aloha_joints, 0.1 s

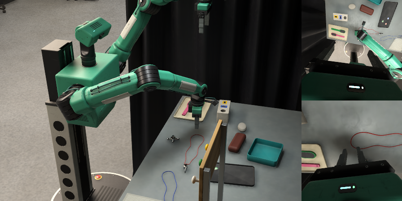R joints 116 -5 -128 79 -52 61 -126, 592 90 66, 0 -1 -100, 18 -98 0, 31. L joints 151 9 -141 48 -26 111 -157, 597 179 564, 0 0 -100, 0 -100 0, 110. Torso joints 526. Base. Camera 992 -1720 1219, -30 83 -48, 95 32 -3
[2.636, 0.160, -2.458, 0.846, -0.460, 1.934, -2.744, 1.00, 2.023, -0.089, -2.238, 1.377, -0.902, 1.060, -2.194, 0.28, 0.526, 0.000, 0.000, 0.000]

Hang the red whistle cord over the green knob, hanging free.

[2.638, 0.161, -2.458, 0.849, -0.460, 1.933, -2.743, 1.00, 1.965, -0.091, -2.236, 1.367, -0.965, 1.036, -2.158, 0.28, 0.526, 0.000, 0.000, 0.000]
